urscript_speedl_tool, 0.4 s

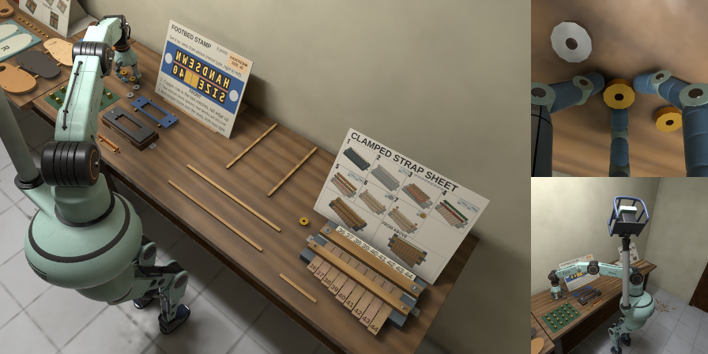R -565 1119 1402, 0 100 0, -77 0 64, 33, tips 0 -25 146, 20 12 146, -21 12 146. Base. Camera 1954, 0 79 61, 100 0 0

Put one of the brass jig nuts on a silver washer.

speedl(in_tool([0.000, 0.000, 0.000, 0.00, 0.00, 0.00]), a=5)
rq_move(238)
set_thumb([0.000, 0.027, -0.010])
set_index([-0.031, -0.017, -0.014])
set_middle([0.031, -0.017, -0.014])
set_base([0.000, 0.000, 0.000])
